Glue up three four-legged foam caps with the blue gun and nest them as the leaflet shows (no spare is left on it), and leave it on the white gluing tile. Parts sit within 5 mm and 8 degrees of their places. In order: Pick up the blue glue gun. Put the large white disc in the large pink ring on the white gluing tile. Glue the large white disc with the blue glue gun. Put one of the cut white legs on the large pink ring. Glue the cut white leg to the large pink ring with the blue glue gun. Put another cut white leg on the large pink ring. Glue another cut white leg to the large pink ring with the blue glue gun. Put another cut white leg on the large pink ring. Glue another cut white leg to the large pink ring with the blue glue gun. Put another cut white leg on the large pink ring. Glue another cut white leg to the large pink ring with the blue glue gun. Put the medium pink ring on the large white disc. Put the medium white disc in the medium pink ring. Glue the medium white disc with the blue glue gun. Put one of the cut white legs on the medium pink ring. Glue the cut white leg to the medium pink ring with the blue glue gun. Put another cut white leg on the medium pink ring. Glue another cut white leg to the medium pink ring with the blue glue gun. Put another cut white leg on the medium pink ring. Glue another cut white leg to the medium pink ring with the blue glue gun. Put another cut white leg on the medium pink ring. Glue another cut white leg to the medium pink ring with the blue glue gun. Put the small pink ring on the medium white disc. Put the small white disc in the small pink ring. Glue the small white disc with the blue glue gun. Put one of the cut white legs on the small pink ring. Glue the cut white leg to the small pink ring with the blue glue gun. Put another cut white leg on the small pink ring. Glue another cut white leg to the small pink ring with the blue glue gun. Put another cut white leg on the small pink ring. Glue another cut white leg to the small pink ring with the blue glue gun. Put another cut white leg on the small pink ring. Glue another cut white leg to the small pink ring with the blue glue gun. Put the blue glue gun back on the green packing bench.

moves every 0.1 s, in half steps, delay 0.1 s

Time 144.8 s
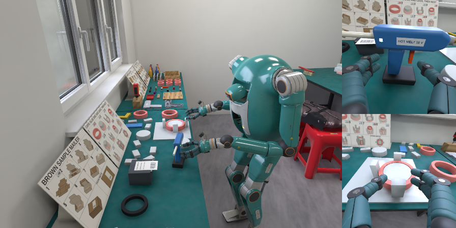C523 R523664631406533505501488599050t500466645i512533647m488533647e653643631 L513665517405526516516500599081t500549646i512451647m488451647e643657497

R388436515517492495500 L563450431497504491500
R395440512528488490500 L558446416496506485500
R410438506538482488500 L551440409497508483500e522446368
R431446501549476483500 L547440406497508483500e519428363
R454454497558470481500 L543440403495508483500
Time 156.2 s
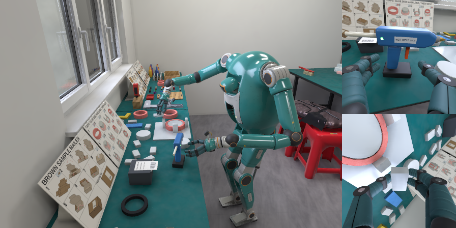C523 R476660632471581448467441427032t500477645i512527646m488524647e551614710 L519664517405526517518500598083t500551646i512451647m488450647e649645504

R563482400448544456500
R563484402449540452500
R561488402449538450500
R561490400449534446500
R559490402453530447500
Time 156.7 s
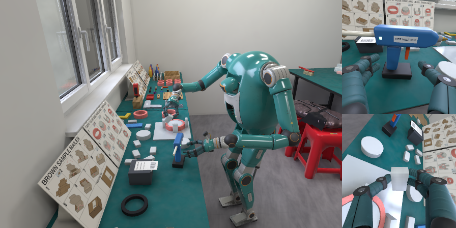C523 R495654602475559423417446485032t500477645i512527646m488524647e559629702 L517665518405526517518500598083t500551646i512451647m488450647e648646504

R555494405457526449500
R547498414463520452500
R542500423468516457500t500507498i500498499m500491498
R537504427475512466500t500505498i500499499m500492498
R531510426480508475500
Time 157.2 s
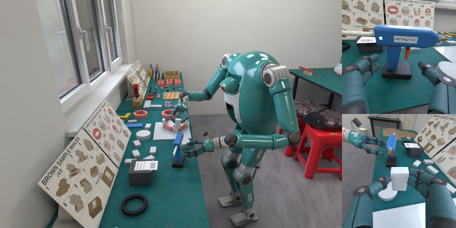C523 R509652578480540410402488516032t500477645i512527646m488524647e568644686 L517664518405526517518500598083t500551646i512451647m488450647e648646504

R524512433486504484500
R514514449495502493500i500499500
R507512469
R502506486500500500500
hold
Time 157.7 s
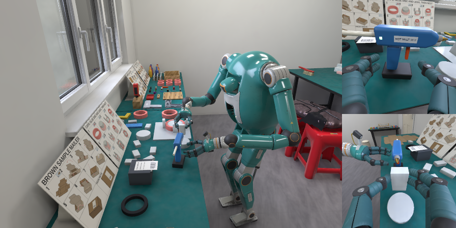C523 R513655564481535408402500520033t500476645i512527646m488524647e571649674 L517665518405526517518500598083t500551646i512451647m488450647e648646504

hold
R500488488502500502500 L482504499t500499500
R500476472503500507500 L464508501t500495500i500503500m500503500
R499472464505498509500 L457510504t500498500i500501500m500502500
R497476465505498507500 L463512503t500496500i500503500m500503500
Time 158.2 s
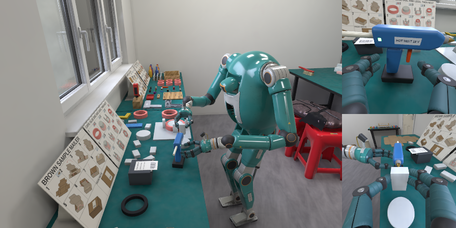C523 R513652560481535408402496519033t500476645i512527646m488524647e570649671 L512665518405526517518500598080t500548646i512451647m488451647e644646504

R497484469 L469508503t500501500i500500499m500500499
R496492473 L475506502i500500499m500499500
R498498486 L482506497i500499500m500499500
L487504492
hold
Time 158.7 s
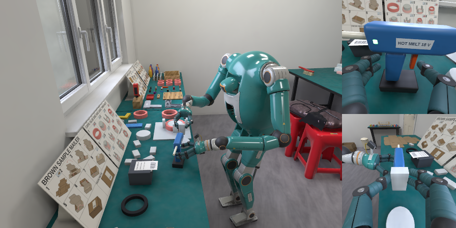C523 R512649554480537409402494519033t500476645i512527646m488524647e567648665 L505668518405526517518500598080t500548646i512452646m488452647e636647505

hold
L500500500
Lt500495500i500505500m500505500
hold
Li500505500m500505500
Lt500502500i500505500m500505500
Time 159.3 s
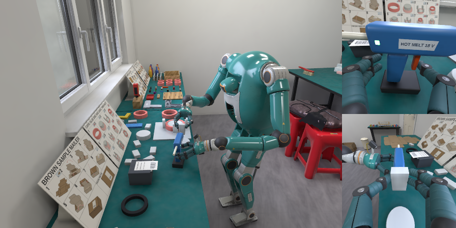C523 R513649554480536409402494519033t500476645i512527646m488524647e567648665 L504668517405526517518500598073t500546646i512455647m488455647e635646504

R500500498 Li500505500m500505500
Li500505500m500505500
Li500505500m500505500
Li500505500m500505500
Li500505500m500505500
